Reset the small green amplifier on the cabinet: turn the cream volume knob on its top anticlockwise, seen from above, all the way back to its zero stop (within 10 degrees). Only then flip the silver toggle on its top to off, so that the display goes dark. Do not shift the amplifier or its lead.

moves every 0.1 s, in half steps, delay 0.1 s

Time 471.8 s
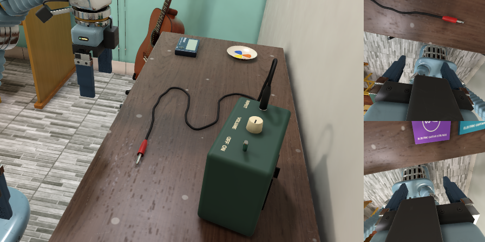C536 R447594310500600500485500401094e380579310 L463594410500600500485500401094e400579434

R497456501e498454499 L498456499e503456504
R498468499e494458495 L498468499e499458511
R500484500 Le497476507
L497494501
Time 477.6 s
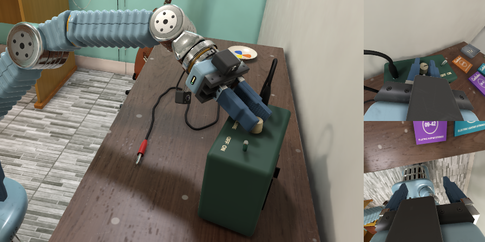C536 R447586310500600500485500401094e378568309 L538580363566534433429500430025e428584428

L501500503500438500500
L502502505497432501500
L502502505499430502500
L501500507499434502500
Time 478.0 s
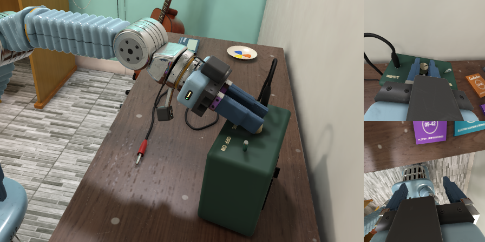C536 R447586310500600500485500401094e379568309 L539580364589534469467500406025e415576415

L499498506500438500500
L498496508498446499500
L499496506498456499500
L497496505498466499500
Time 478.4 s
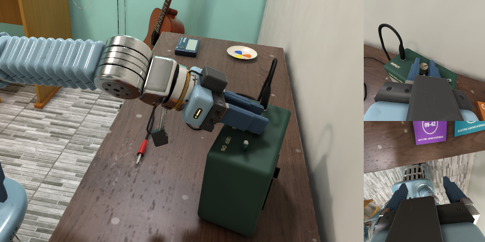C536 R447586310500600500485500401094e379568309 L539580365594534507507500400025e412581391

L497496505500478500500
L498496504500486500511
hold
hold
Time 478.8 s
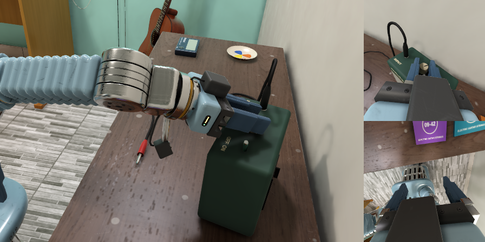C536 R447586310500600500485500401094e378568309 L539580366592534521522500402034e416588384

hold
L497498501501502498500
L497498501500516500500
L498496499500532500500
R496496503 L500498500500554500500
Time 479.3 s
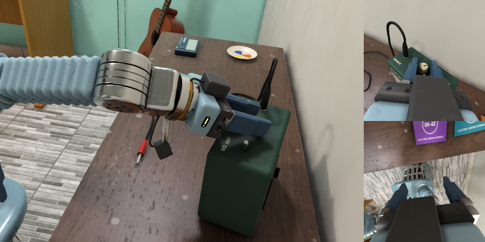C536 R447586310500600500485500401094e379568309 L539580365593534514515500401036e413584387

L500500496499568502500
L495498496499576502500
L494494495498580499500e538486643
L493490497498578499500e554512624
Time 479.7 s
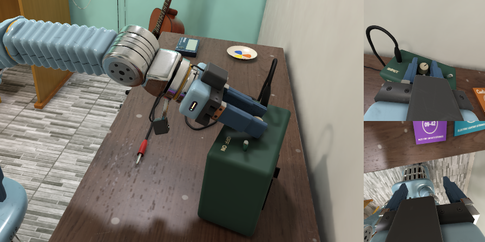C536 R447586310500600500485500401094e378568309 L539581364591536478476500403036e413577405

L491488496498574499500e569536596
L492490498498566499500e573548564
L493490501497554496500e568552535
L496494500496536498500
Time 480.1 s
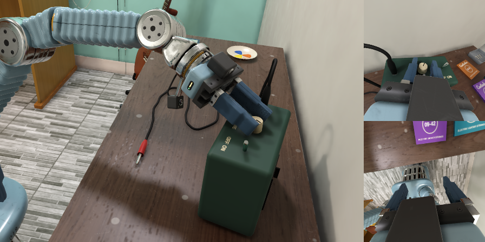C536 R447586310500600500485500401094e378568309 L538580363569535437433500426036e424581425

L497496501498522499486
hold
hold
L497498501
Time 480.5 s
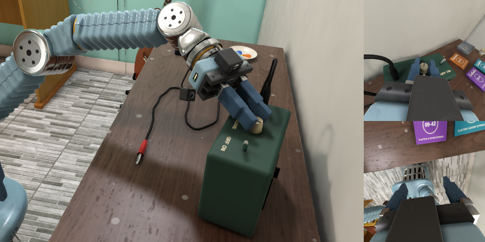C536 R447586310500600500485500401094e378568309 L538580363557534426421500439025e431587426

hold
L498498499500490500500
L500498500500476500500
L502498501500460500500
L501500503500448500500
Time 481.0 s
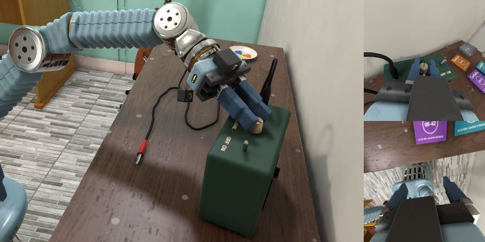C536 R447586310500600500485500401094e378568309 L538580363565534432428500431025e425582426

L503502504500438500500
L503502504499434502500
L504504506499432502500
L504502506499434502500
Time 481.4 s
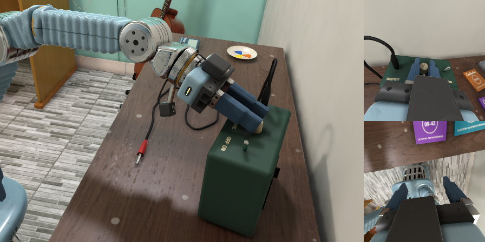C536 R447586310500600500485500401094e379568309 L539580364588534466464500407025e413576409

L501502507500436500500
L501500507500444500500
L501500507500454500500
L499500506500464500500
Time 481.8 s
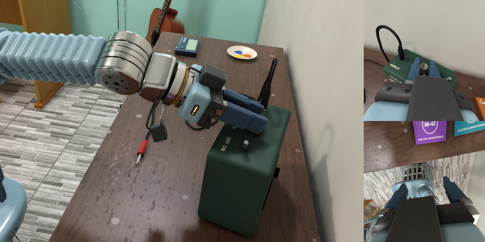C536 R447586310500600500485500401094e379568309 L539580365594534502502500400025e411581390

L499500506500474500500
L500500504500484500511
hold
hold
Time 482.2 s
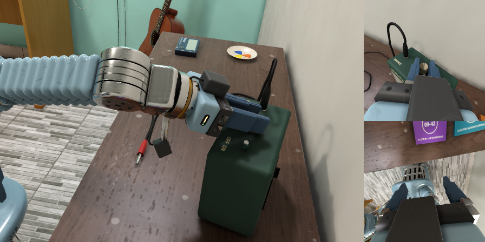C536 R447586310500600500485500401094e378568309 L539580366592534520521500402033e416589383

hold
hold
L497496501498512499500
L499496502498528499500
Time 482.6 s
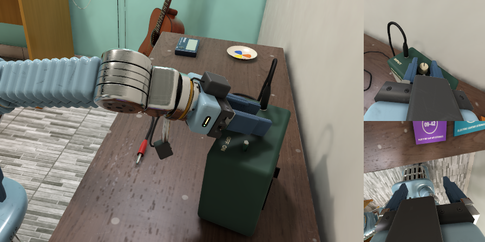C536 R447586310500600500485500401094e378568309 L539580365592534520521500402036e416589382

L498496499500550500500
L498500495499566502500
L498500495499576502500
L495496496500578500500e535478648
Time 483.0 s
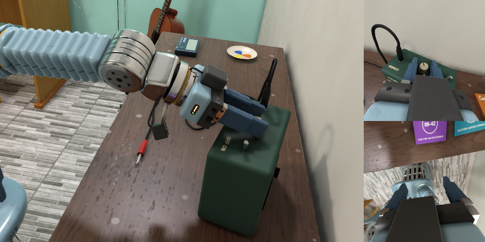C536 R447586310500600500485500401094e378568309 L539581365593535486485500401036e411579395

L493490497499578497500
L491488496498576499500e566530603
L492486498498568499500e571546565
L492490498496556498500
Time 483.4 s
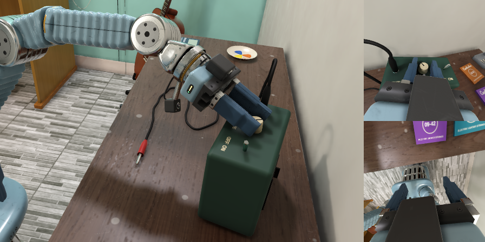C536 R447586310500600500485500401094e378568309 L539580363574535443439500421036e420578421

L496494500496540498500
L496496503498524499486
L497496501500514500500
hold
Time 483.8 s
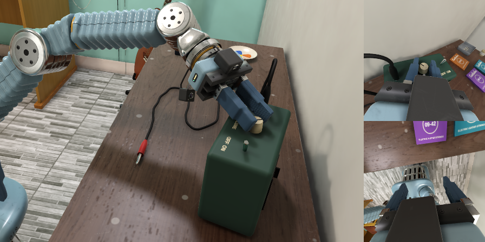C536 R447586310500600500485500401094e378568309 L538580363558534426421500438025e430586425

L497496501
hold
L499496502498490499500
L500496500500478500500
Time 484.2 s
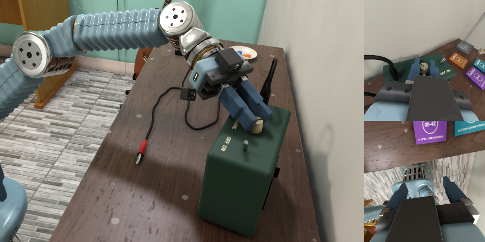C536 R447586310500600500485500401094e378568309 L538580363557534425421500439025e431587425

L501498503500462500500
L501498503500450500500
L503500504500440500500
L503502504500436500500
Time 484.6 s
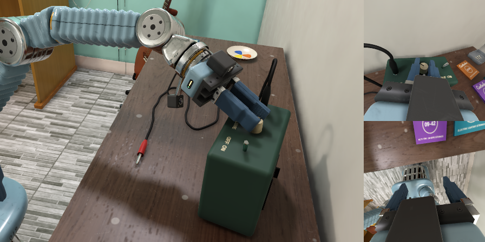C536 R447586310500600500485500401094e378568309 L538580364576534445441500419025e422580423

L505504504500434500500
L504502506499434502500
L503502508499436502500
L501500507500442500500
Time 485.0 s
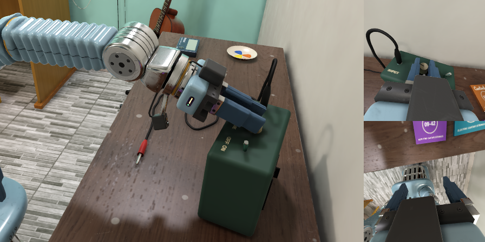C536 R447586310500600500485500401094e379568309 L539580365593535484483500401025e411576402

L501500507501450498500
L499498506500460500500
L499498506500470500500
L500500504500482500500
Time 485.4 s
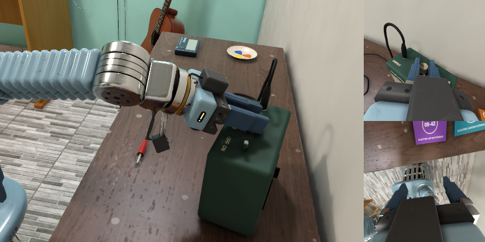C536 R447586310500600500485500401094e378568309 L539580365593534515516500401025e413586384

L500500504501490498512
hold
hold
L497496501
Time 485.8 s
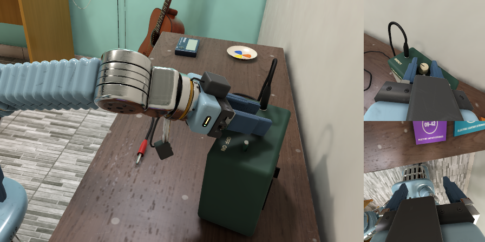C536 R447586310500600500485500401094e378568309 L539580366592534521522500403037e416590381

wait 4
L498498504
hold
L498496504
hold
hold
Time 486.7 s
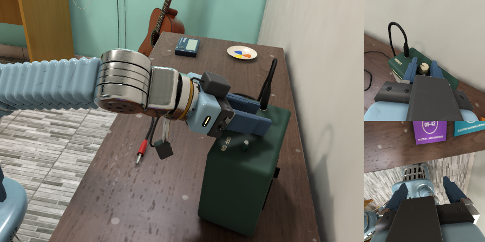C536 R447586310500600500485500401094e378568309 L539580366592534521522500402037e416590381

hold
L500498500499516502500
L499498497499534502500
L498498499499554502500
L497502496500568500500
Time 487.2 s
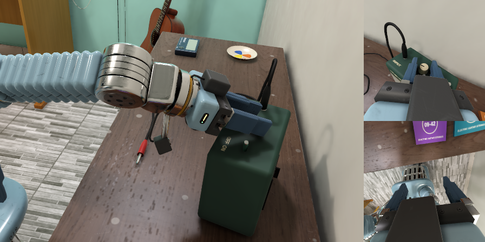C536 R447586310500600500485500401094e378568309 L539580366593535511512500401037e413585384

L496500494500578500500e510452640
L495496493498582499500e538480643
L494492495498580499500e560510629
L490490497498576499500e574532600
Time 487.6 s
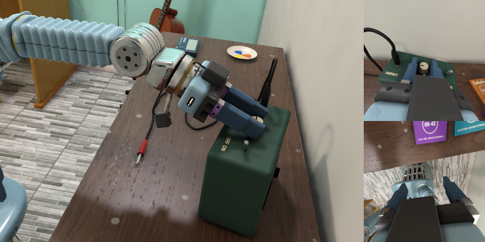C536 R447586310500600500485500401094e378568309 L539581364584535460457500410037e417577415

L491488500498566499500e574544562
L493488501496552498500
L496492500498536499500
L496496500498522499486
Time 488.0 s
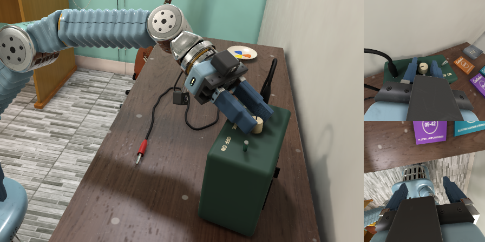C536 R447586310500600500485500401094e378568309 L538580363564535431427500432037e426583423

hold
hold
L497498501
hold
L499498502500490500500
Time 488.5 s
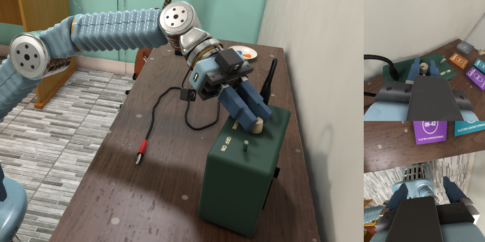C536 R447586310500600500485500401094e378568309 L538580363557534425421500439025e431586423

L499498502500476500500
L501498503500464500500
L501500503502456501500
L503500504502450501500
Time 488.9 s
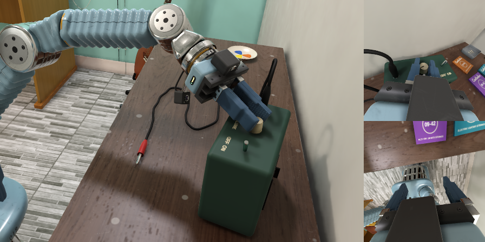C536 R447586310500600500485500401094e378568309 L538580364567534434430500429025e424581423

L503502504500444500500
L502502505499440502500
L504502506499438502500
L503502508500440500500
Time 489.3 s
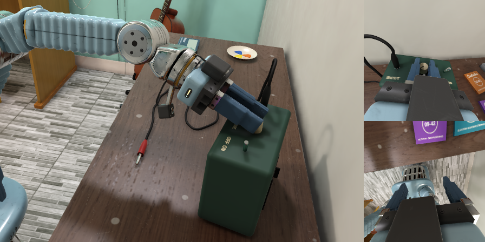C536 R447586310500600500485500401094e379568309 L539580364589535469467500406025e411576403

L501500507500444500500
L501500507500452500500
L501498507500458500500
L499498506500466500500
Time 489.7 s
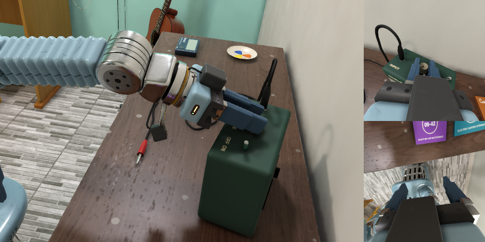C536 R447586310500600500485500401094e379568309 L539580365594535500500500400025e410582387

L499498506500472500500
L497498505500482500500
L498498504501488498500
hold
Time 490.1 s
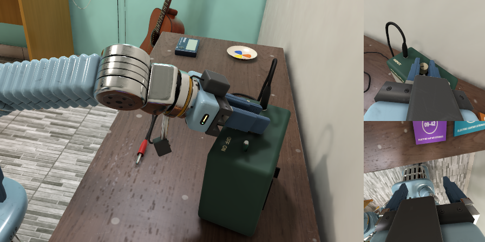C536 R447586310500600500485500401094e378568309 L539580365592535518519500402025e415590380

hold
L498498504500498500511
hold
L499498502
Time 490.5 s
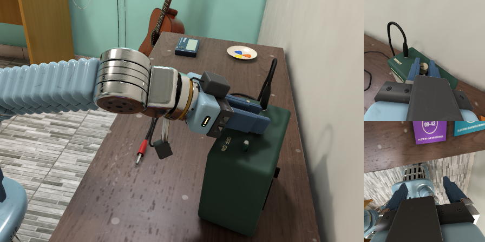C536 R447586310500600500485500401094e378568309 L539580366592534520522500402029e415591379

hold
L497496501
L493488501
L487478500
